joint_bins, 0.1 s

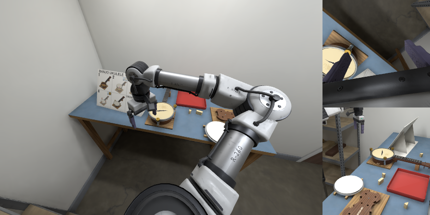R joints 48 110 -73 122 -64 93 29, 594 118 221, -1 0 -100, -76 65 1, 110. Torso joints 659. Base. Camera 254 8 598, 75 7 -66, 9 -100 0

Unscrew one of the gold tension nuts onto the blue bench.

126 123 122 123 121 128 165 255 129 128 128 128
